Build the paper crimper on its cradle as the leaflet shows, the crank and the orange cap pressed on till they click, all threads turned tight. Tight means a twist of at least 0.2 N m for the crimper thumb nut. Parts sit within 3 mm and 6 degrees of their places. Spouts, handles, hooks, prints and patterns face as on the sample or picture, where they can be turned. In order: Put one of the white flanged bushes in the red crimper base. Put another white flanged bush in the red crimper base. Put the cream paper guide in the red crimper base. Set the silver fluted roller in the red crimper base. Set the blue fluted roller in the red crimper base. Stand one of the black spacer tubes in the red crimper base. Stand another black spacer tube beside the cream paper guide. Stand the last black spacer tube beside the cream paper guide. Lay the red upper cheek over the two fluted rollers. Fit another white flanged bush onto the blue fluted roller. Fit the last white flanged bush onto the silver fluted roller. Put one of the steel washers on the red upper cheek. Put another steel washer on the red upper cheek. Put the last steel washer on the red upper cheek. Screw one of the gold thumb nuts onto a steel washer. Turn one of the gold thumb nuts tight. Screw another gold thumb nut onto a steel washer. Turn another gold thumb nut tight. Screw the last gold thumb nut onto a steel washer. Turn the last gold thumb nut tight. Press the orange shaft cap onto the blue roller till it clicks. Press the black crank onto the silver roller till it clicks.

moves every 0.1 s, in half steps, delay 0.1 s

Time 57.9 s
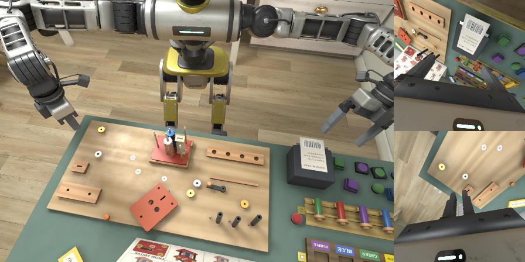C558 R413644348500600500565500424015e376596410 L597639329459587473591538485110e629613413

L436518426487522506500e479530425
L426512425486524502500e473524423
L421506430487526497500e469510424
L416502434488530493500e461496417
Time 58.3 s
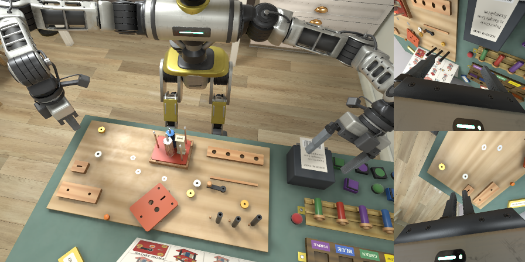C558 R413644348500600500565500424015e376595410 L581643312451583473585538464110e623620394

L411500439491532488500e455486419
L408500451496534485500e449472421
L411502462499536482500e444464424
Re500500500 L418502473503536481500e439460430
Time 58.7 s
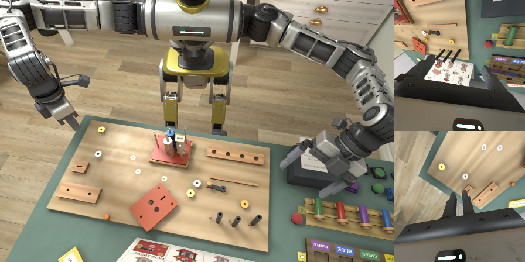C558 R413644348500600500565500424015e376595410 L564643302454586480578529444110e615617380

L431502482506534478500e435454437
L443498489506530476500e438450449
L454492492505528474500e436444455
L467488493505526474500e439450467
